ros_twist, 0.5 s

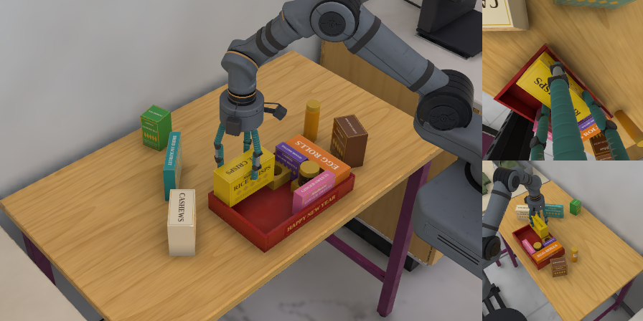R 581 233 114, 0 0 -100, 100 0 0, 81. Base. Camera -321 1092 1216, 54 -52 -66, -68 -73 2

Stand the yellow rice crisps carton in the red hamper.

twist: {linear: {x: 0.000, y: -0.003, z: -0.047}, angular: {x: 0.00, y: 0.00, z: 0.00}}
gripper: {position: 0.079}
cmd_vel: {linear: {x: 0.000, y: 0.000}, angular: {z: 0.000}}
